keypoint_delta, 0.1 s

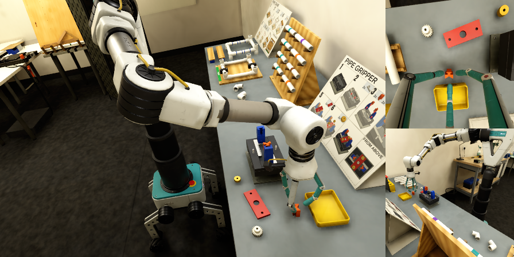R 186 688 469, 0 100 0, 58 0 82, 36, tips 0 -24 200, 21 12 200, -21 12 200. Base. Camera 740, -12 59 80, 98 19 0

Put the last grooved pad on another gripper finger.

R499511498498499496503499503t500500500i500500500m500500500 B500500500
